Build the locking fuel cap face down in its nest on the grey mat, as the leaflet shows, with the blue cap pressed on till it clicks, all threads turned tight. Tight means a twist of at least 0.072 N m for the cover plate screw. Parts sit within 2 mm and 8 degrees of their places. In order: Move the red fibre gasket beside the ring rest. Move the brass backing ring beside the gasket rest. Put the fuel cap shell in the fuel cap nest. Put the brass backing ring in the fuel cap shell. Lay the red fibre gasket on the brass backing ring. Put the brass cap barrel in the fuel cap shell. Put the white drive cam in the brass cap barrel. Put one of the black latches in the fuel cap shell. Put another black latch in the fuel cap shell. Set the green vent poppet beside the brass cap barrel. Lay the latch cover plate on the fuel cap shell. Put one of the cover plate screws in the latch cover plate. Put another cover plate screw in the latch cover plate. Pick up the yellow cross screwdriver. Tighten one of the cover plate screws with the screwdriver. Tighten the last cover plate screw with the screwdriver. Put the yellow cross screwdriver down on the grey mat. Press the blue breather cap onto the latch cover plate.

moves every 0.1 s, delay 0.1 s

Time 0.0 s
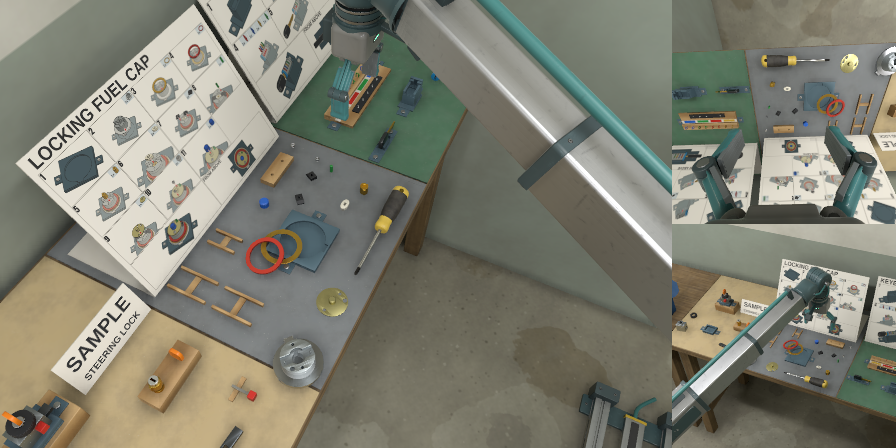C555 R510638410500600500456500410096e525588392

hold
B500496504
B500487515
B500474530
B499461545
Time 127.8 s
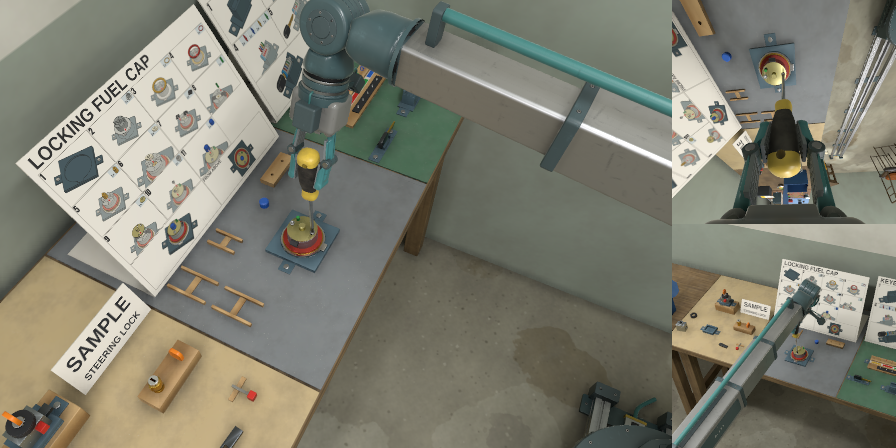C555 R493655386480595475580501440032e525602387

R499502501500580500500
R499502501500578500500
R500502502500577501500
R500502502500577501500
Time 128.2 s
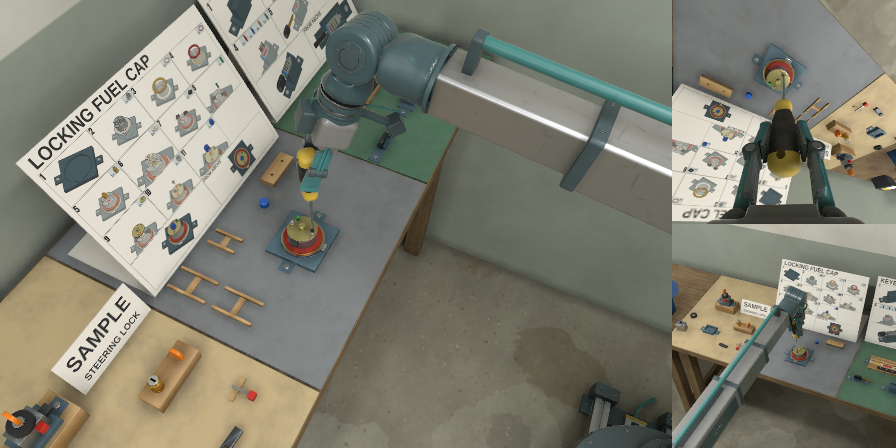C555 R492655386468595498507501400032e532602374

R500502502500577500500
R500502501501577500500
R500502501501577500500
R501502501501579500500
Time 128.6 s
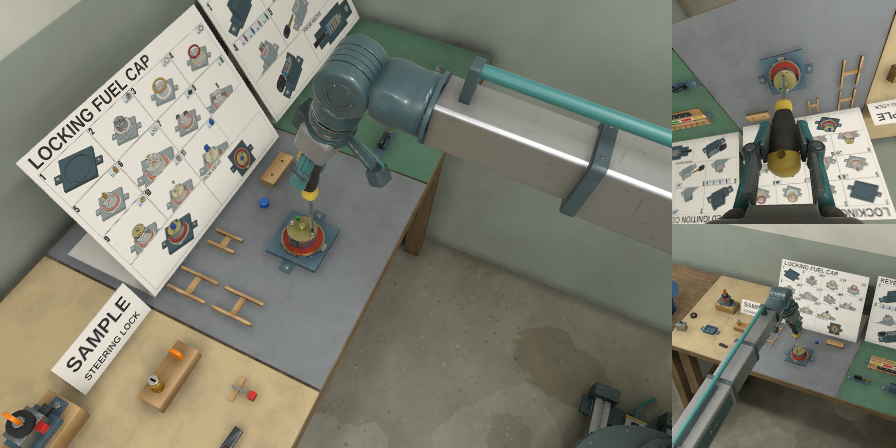C555 R492655386477595522432500427032e528602363

R501502501500582500500
R501502501500584500500
R501502500500584500500
R501502500501584499500
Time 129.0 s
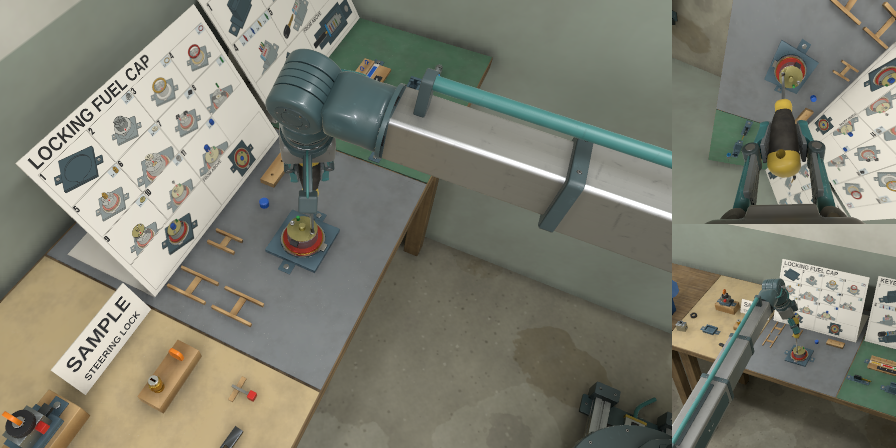C555 R493655386501595532400500504032e515602359

R501502500501584499500
R500502500500584499500
R500500500500575499500
R500497500500552499500
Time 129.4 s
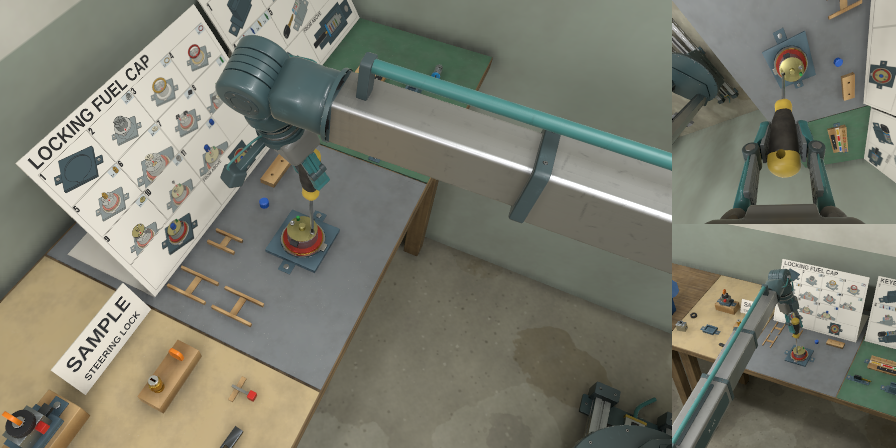C555 R493655386526595519441501580032e501602366

R500495500501519499500
R501494500501480500500
R500495500501448500500
R500498500500429500500
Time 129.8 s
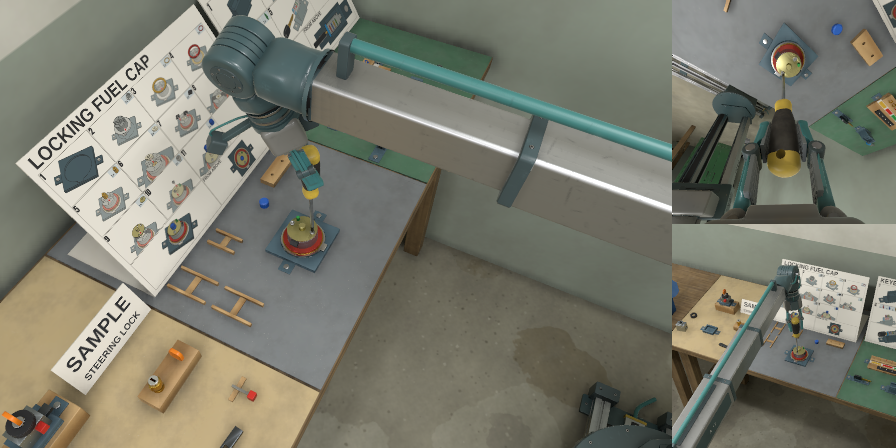C555 R493654386532595508472501596032e498601371

R499499500500420500500
R499499500500418500500
R499499500501416500500
R499499500501416500500
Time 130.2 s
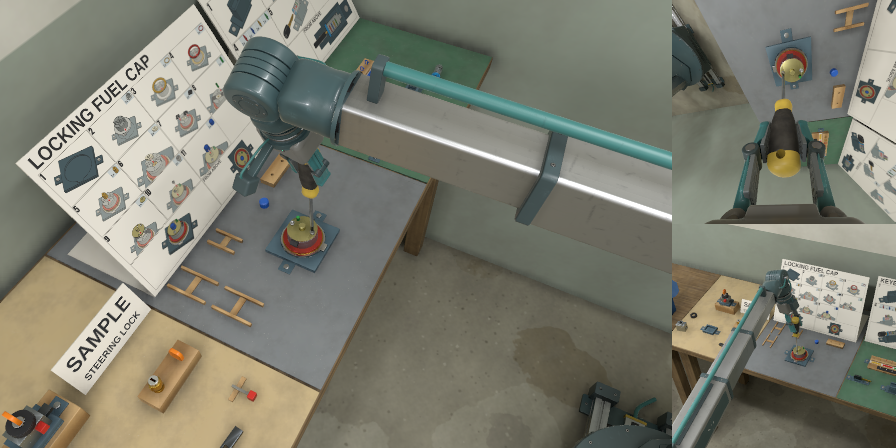C555 R493653386516595528412501548032e507601361

R500499500501417500500
R499499500501419500500
R499499499501422500500
R499500499501423501500
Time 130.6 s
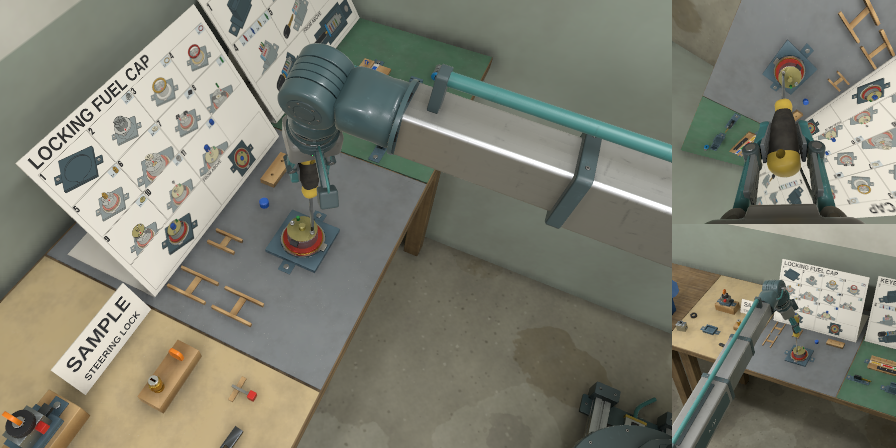C555 R493653386488595530408501462032e522601360

R500500499501424501500
R500499499500423501500
R500499500500423500500
R500499500500423500500
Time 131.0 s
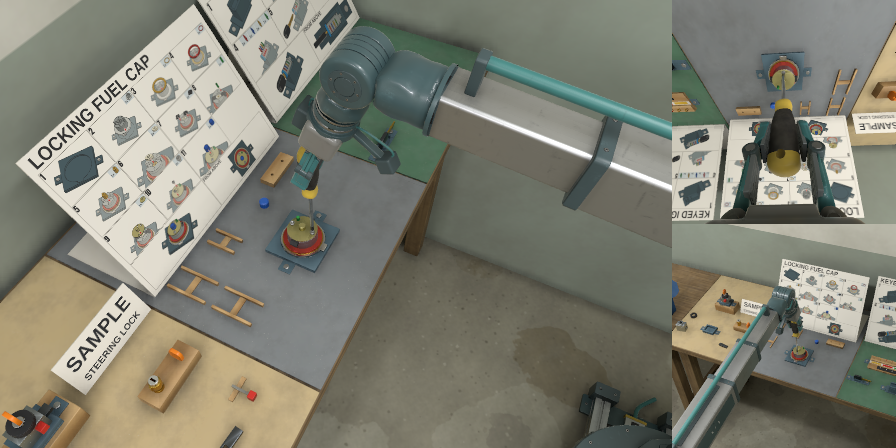C555 R492653386470595512465500406032e532601368

R500499499500422501500
R500500499500420501500
R501500499500418501500
R501500500500417500500
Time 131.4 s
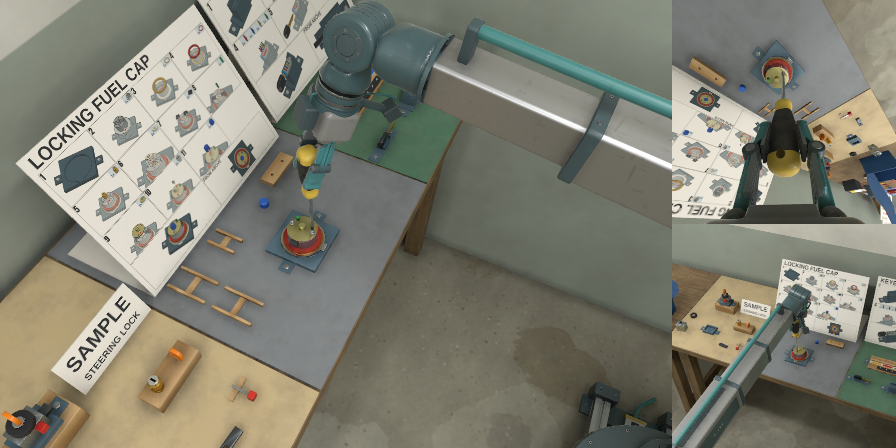C555 R492653386471595486545500411032e530601381

R501499500500416500500
R501499500500416500500
R501499500499416500500
R501500500499432500500
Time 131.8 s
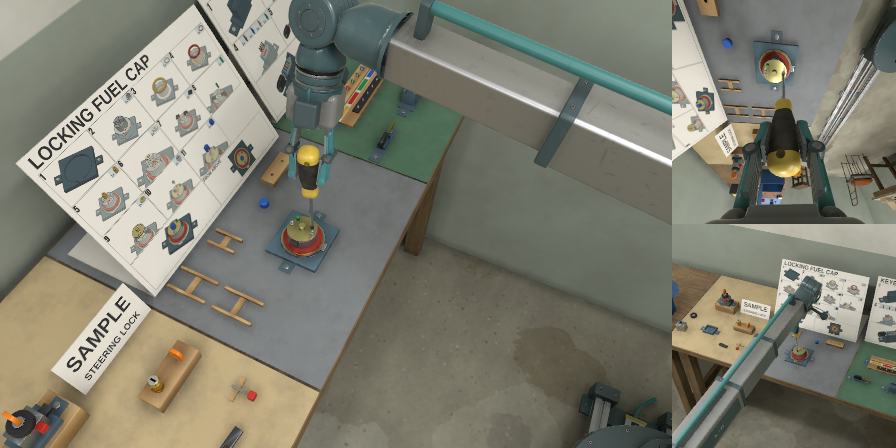C555 R493653386493595469598501479032e518601390

R500500500499456500500
hold
R501499500
hold
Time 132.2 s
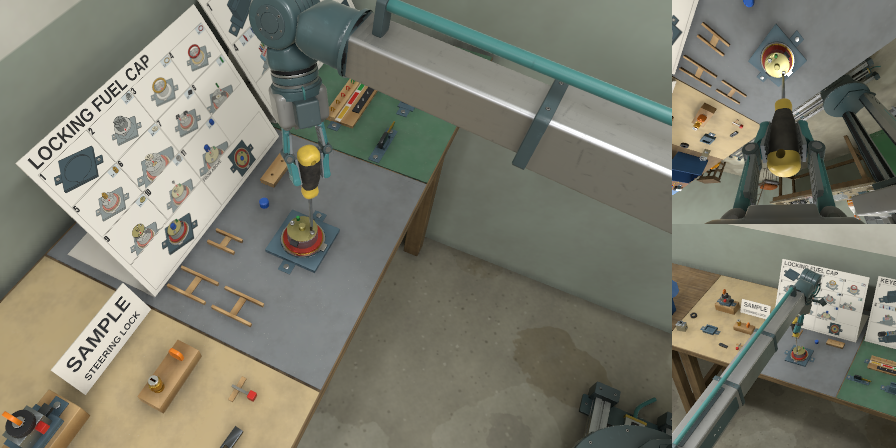C555 R493653386511594469593501537032e508601391

hold
R500500500
R500503500
R500506500500504500500
R500507500500522500500
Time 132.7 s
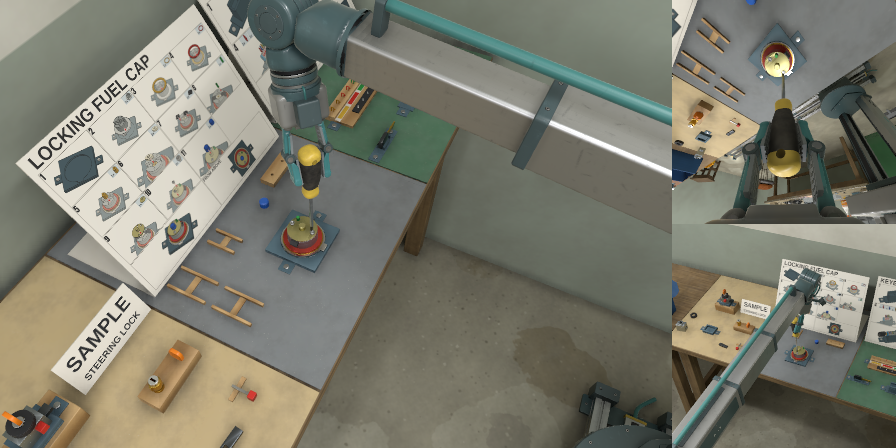C555 R493653386512594470592501539032e508601390

R499504500500544500500
R499502500500561500500
R499502500500570500500
R498502500500574500500
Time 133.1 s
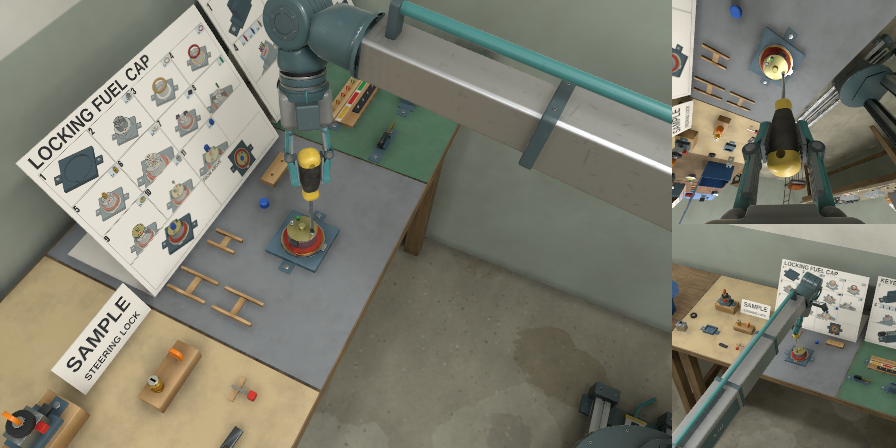C555 R493655385501594467600501506032e514602391

R498502501500575500500
R499502501500575500500
R499502502500575500500
R499502501500575500500
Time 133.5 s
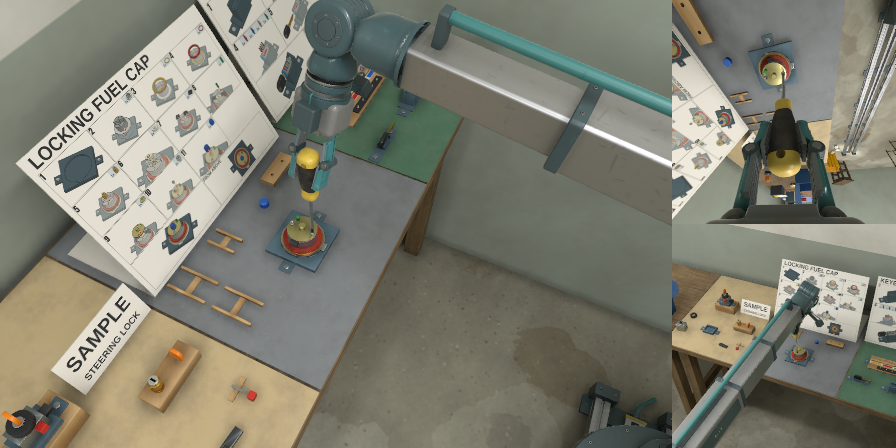C555 R493655385478594476574501433032e526602386

R499502501500576500500
R499502502500576500500
R500502502500575500500
R500502502500575500500
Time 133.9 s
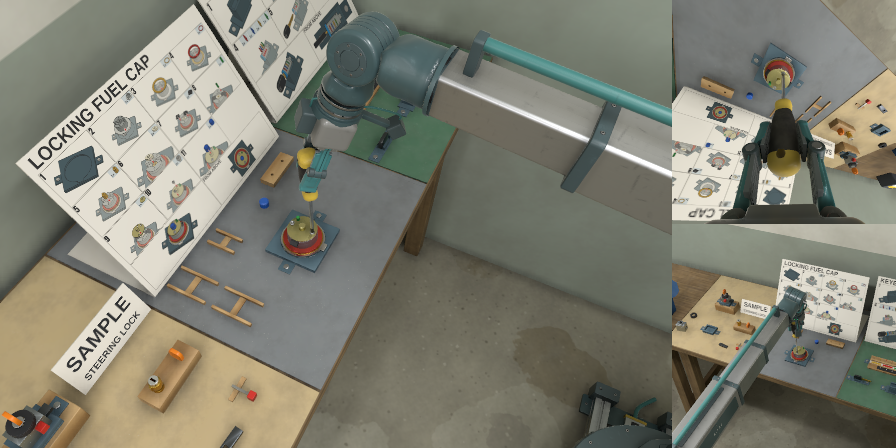C555 R492655386467595499503500400032e532602374

R500502502500575500500
R501502501500575500500
R501502501500575500500
R501502501500576500500
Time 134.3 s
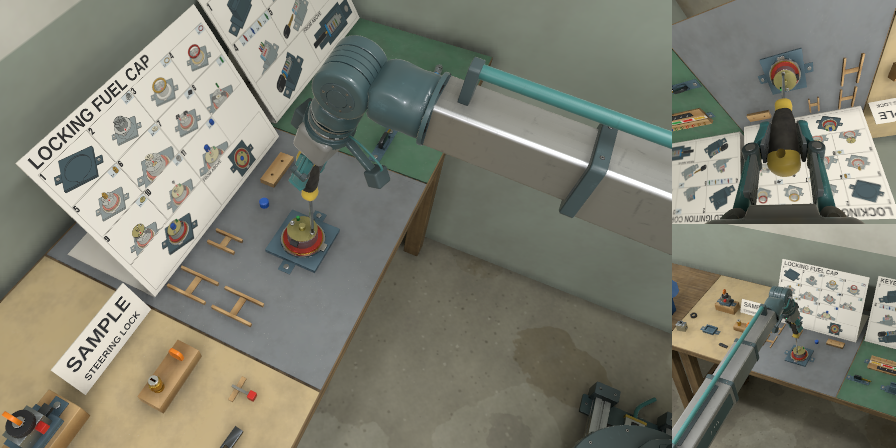C555 R492655386477595523431500428032e528602363

R501502501500574500500
R501502501500562500500
R501502500500549500500
R501502500501538500500
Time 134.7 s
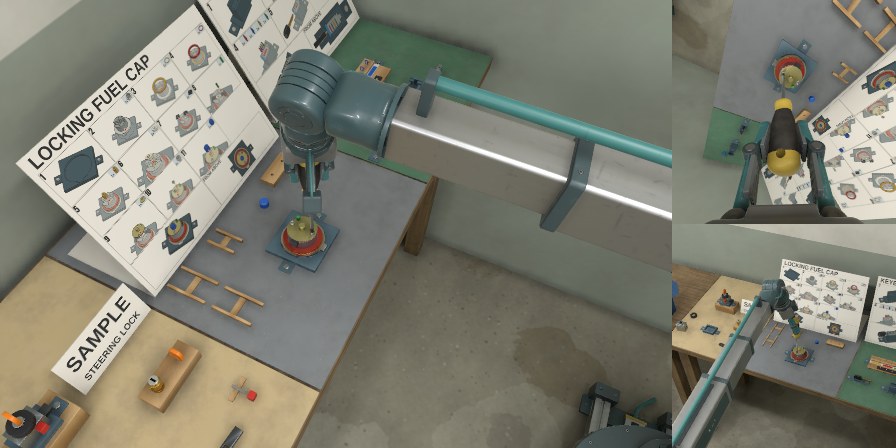C555 R493655386499595532400500496032e516602359

R501501500501532500500
R500501500500523500500
hold
R500501501500507500500
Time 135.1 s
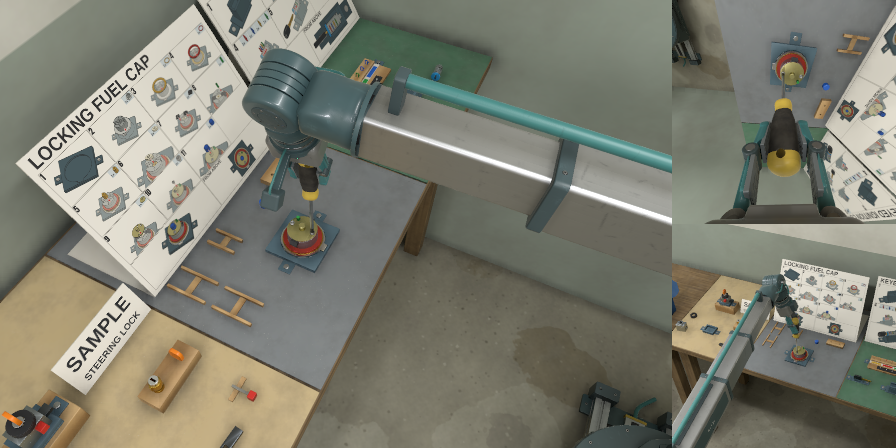C555 R493655386510595531405500532032e510602360

hold
hold
hold
R500501501500495500500
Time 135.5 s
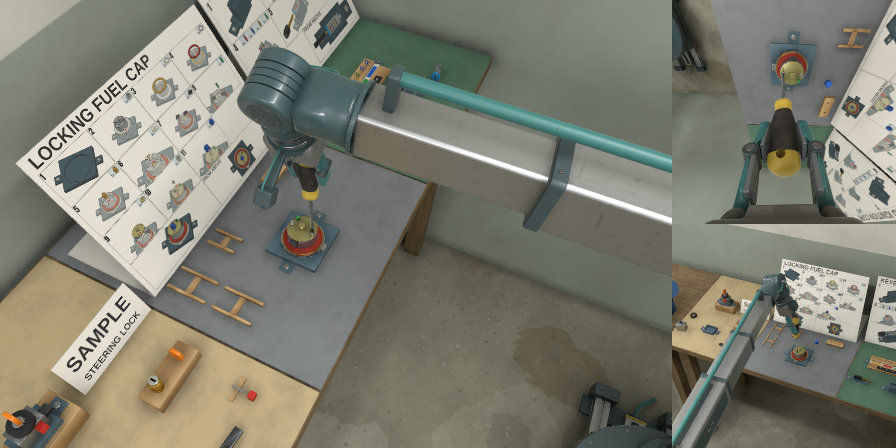C555 R493655386512595530407500536032e509602360

R500501500500490500500
R500501500500490500500
hold
hold
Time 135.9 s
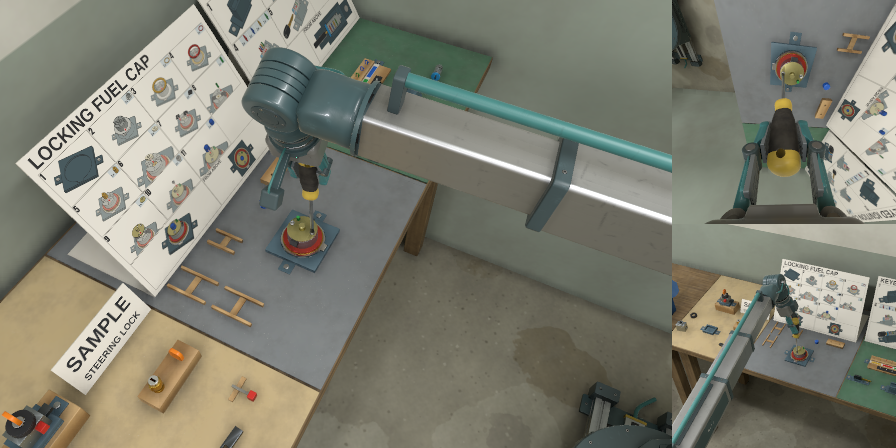C555 R493655386509595531404500529032e510602360

hold
hold
R500492501500498500500
R499485501500494500500
R497483502500478500500
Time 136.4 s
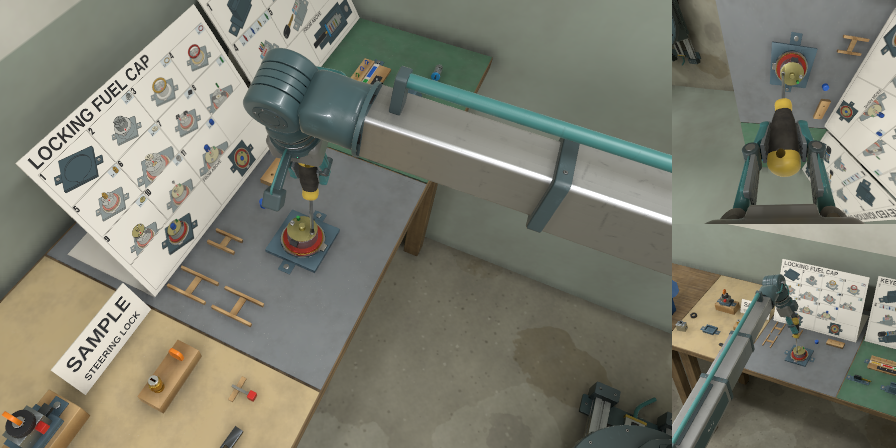C555 R493654386509595531404500527032e511602359

R495488502500460500500
R494495503500444500500
R492498503501434500500
R492499503501429500500
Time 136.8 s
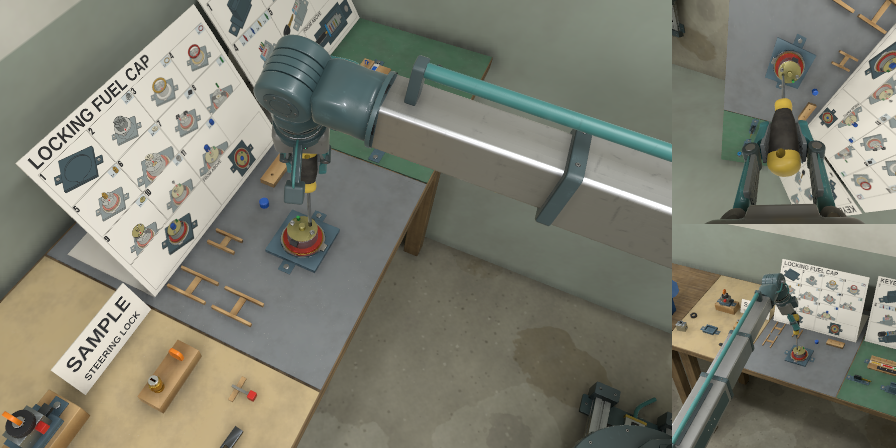C555 R492651387499595532400500494032e515599359

R491499503501427500500
R492499503500426500500
R492499503500425501500
R492499503500425501500
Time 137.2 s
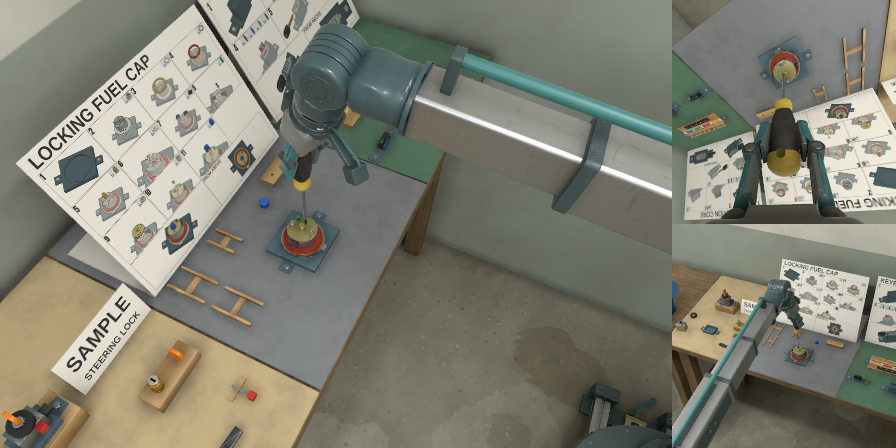C555 R489650388477595522432501427032e525599365

R492500502500425501500
R492500503500426501500
R492500502500426501500
R493499503500426501500
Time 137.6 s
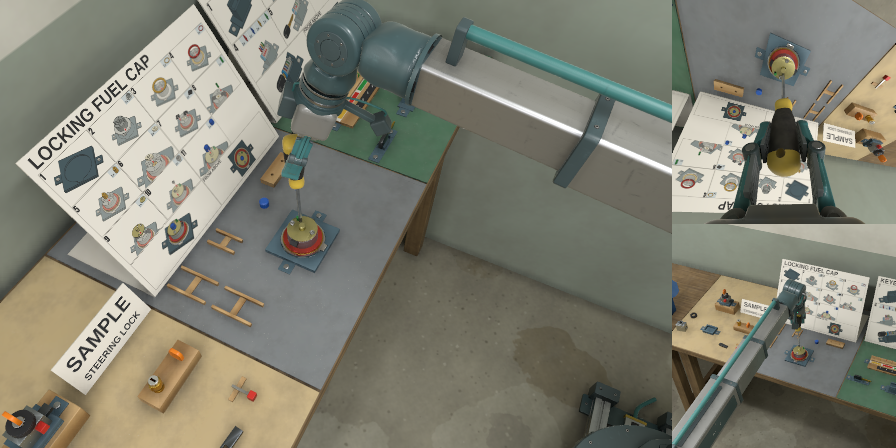C555 R487650389468595499505500400032e526599377

R494499503500428501500
R495499503500437501500
R496500502500449500500
R497501501500464500500
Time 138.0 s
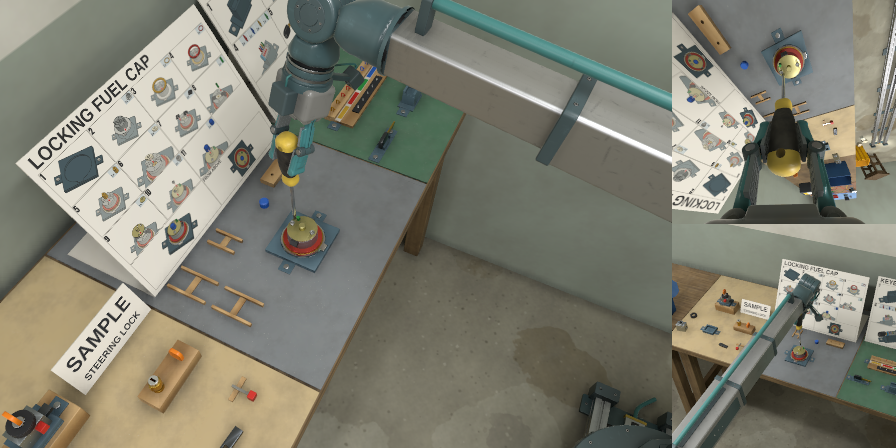C555 R484650390477595477573501431032e519598390

R498502501500477500500
R499503501
R500503500
R500502500
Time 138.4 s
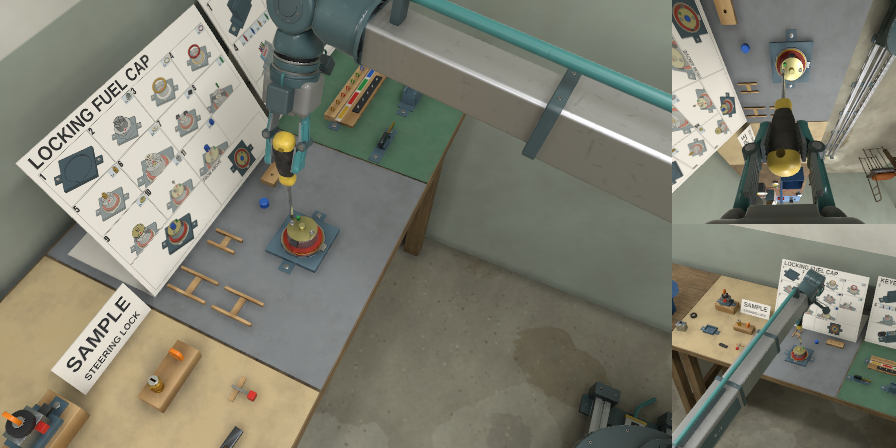C555 R484651390486594470591500458032e513599394

hold
hold
hold
hold
R499502500500521500500
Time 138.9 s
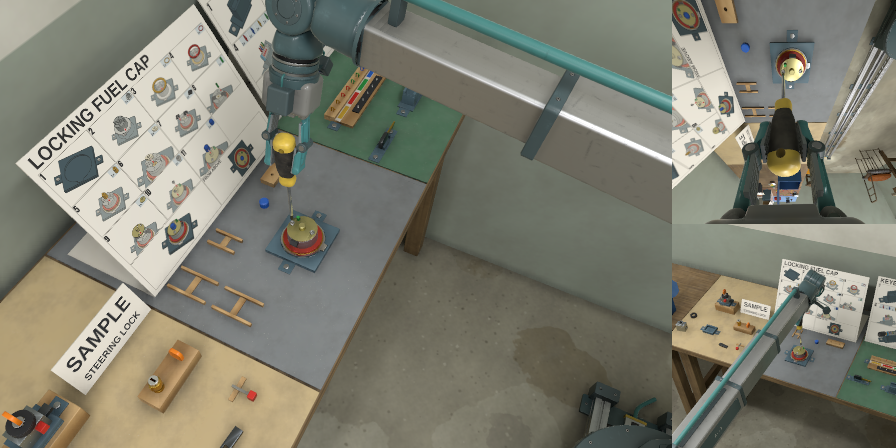C555 R484651390486594470591501459032e513599394

R499504500500539500500
R499507500500539500500
R500508500500529500500
R499507501500534500500
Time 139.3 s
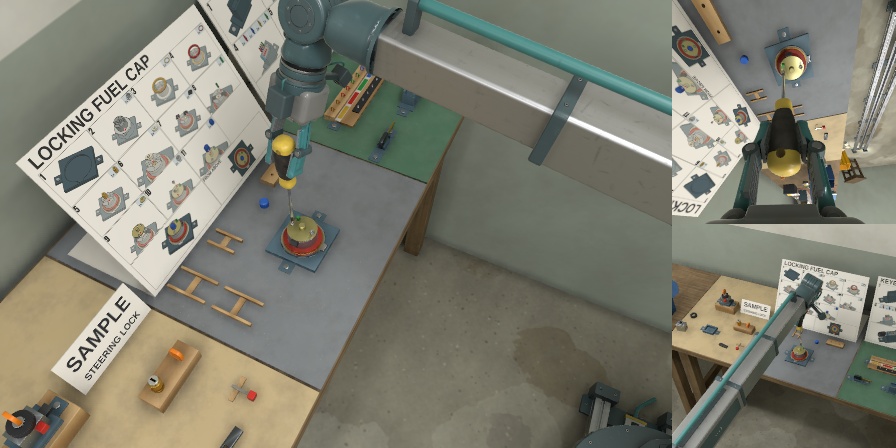C555 R483653390478595476574500432032e517600391

R499504501500549500500
R499503501501565500500
R500502501501573500500
R500502502500576500500
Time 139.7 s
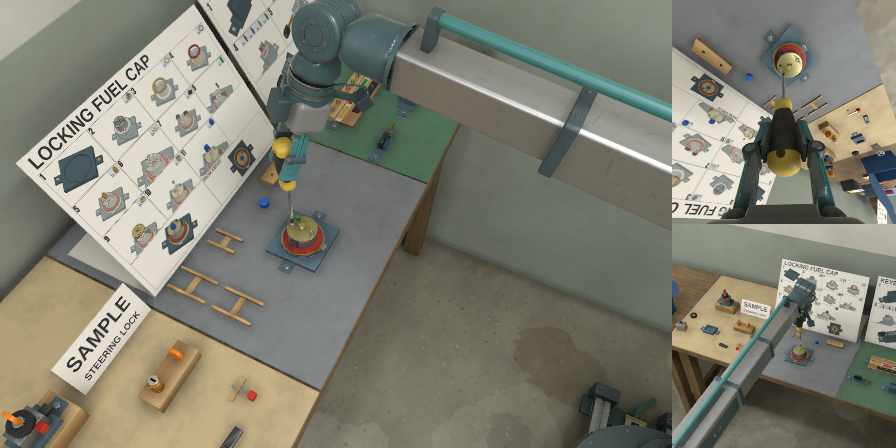C555 R483654390469595491531500405032e521602385

R500502502500577501500
R501502502500577500500
R501502502500577500500
R501502502500577500500
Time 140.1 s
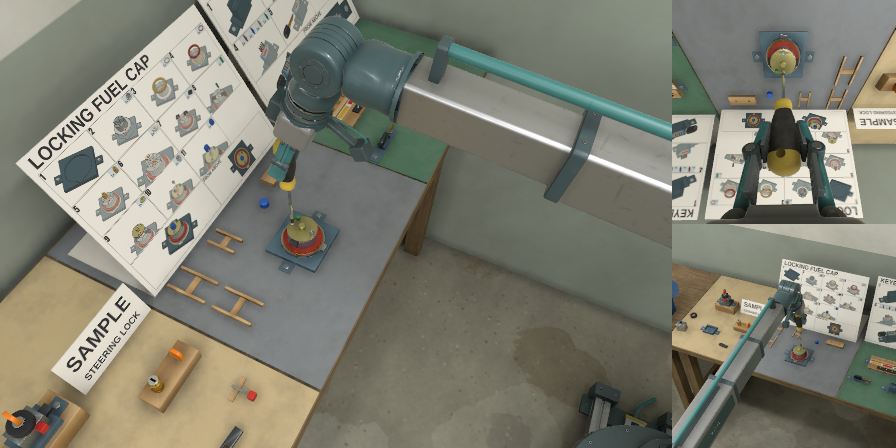C555 R483654390472595516451501413032e522602372

R501502502500578500500
R502502501500578500500
R502502501500578500500
R502502501500578500500
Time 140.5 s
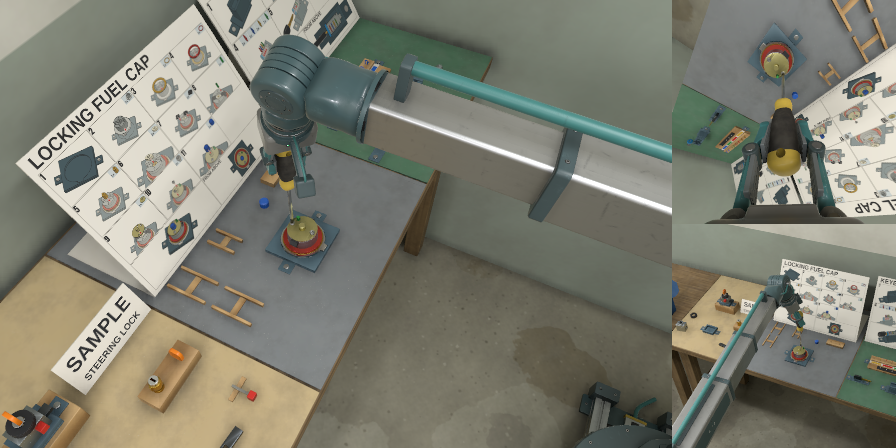C555 R484654391493595532403500477032e512602364

R502502500500578500500
R501502499500578500500
R501502499500578500500
R501502499500577500500
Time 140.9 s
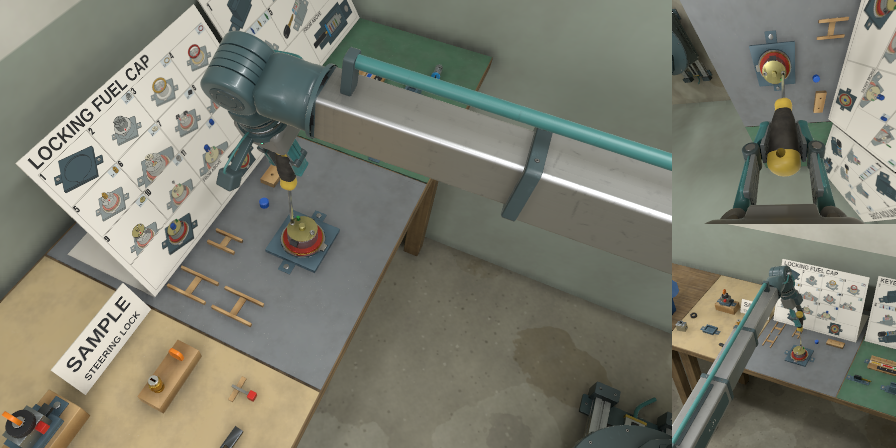C555 R484654391518595527418500557032e498601366

R500501499500574500500
R500498499500554499500
R500495500500528499500
R500494500500489500500
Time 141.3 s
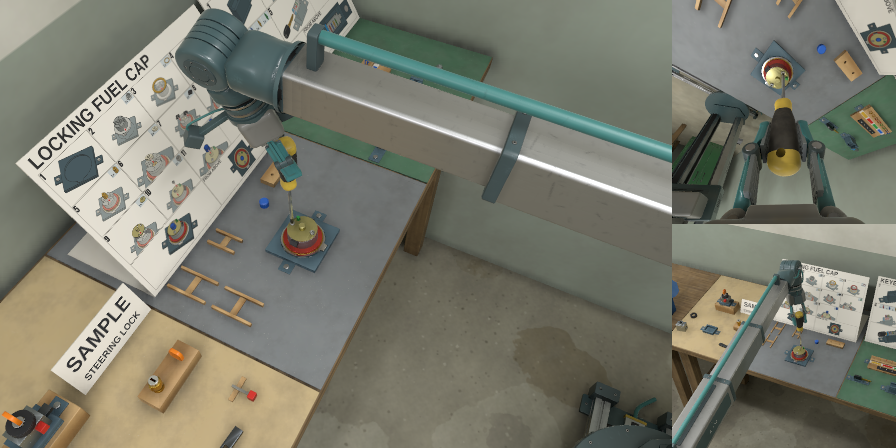C555 R484654391532595508475500597032e489601375

R500495501500456500500
R500497500500433500500
R499499501501422500500
R499499501501418500500
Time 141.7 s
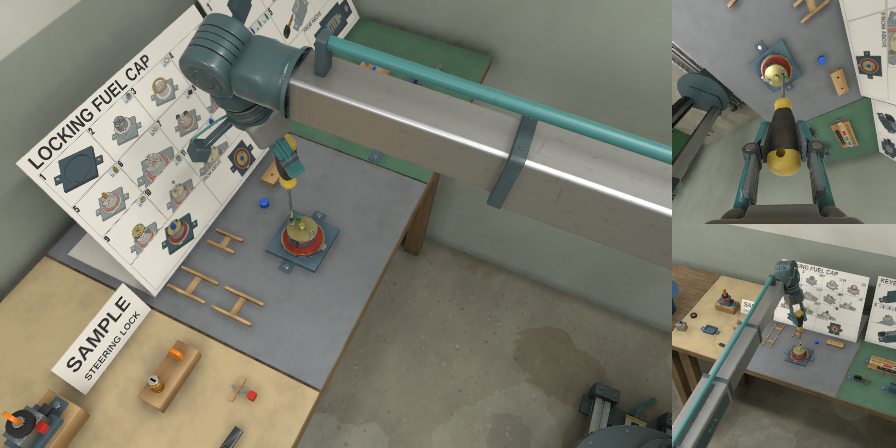C555 R484653391525595520438501578032e492600371

R498499501501416500500
R498499500501416499500
R498499500501417500500
R498499500501419500500
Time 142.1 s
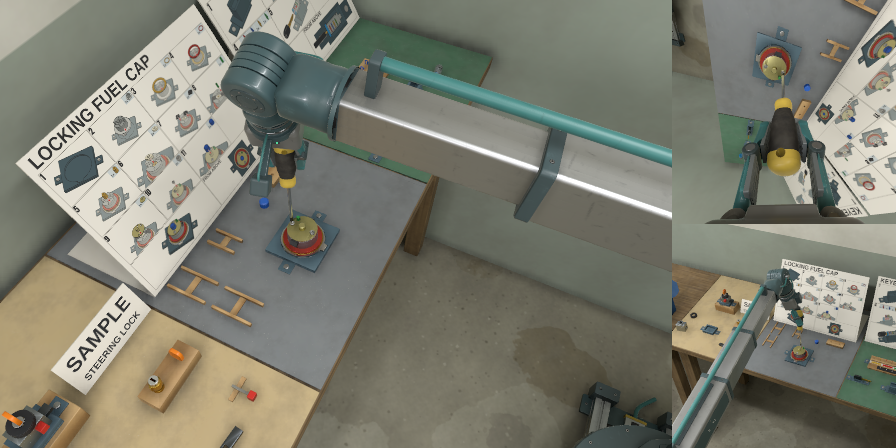C555 R484653391501595532400500501032e505600363

R499499499501421500500
R499500499501422500500
R499500499501423500500
R499499499500423500500
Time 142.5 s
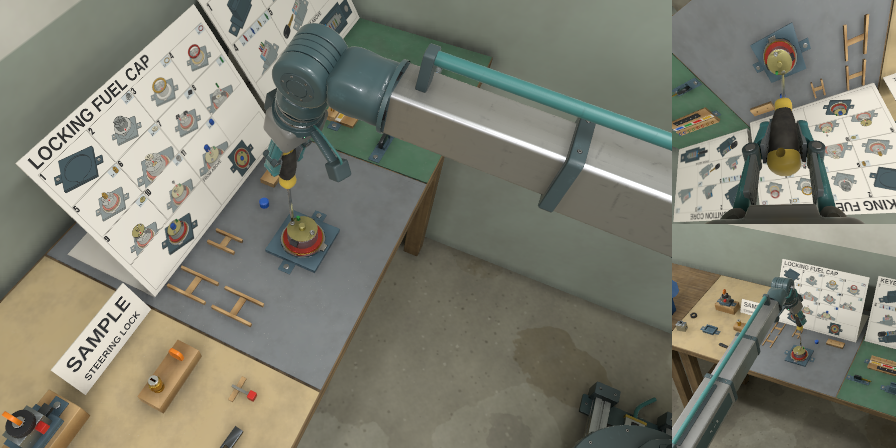C555 R483653391476595522434501425032e518600367

R499499499500424501500
R500499498500423501500
R500499498500422501500
R501500498500420500500
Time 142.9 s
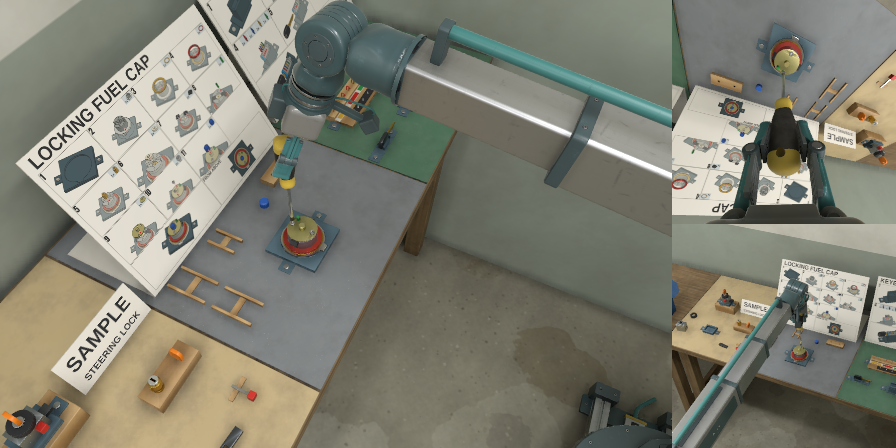C555 R483653390468595497509501400032e523600378

R501500498500419500500
R501500499500417500500
R502499499499417500500
R502499499499416500500
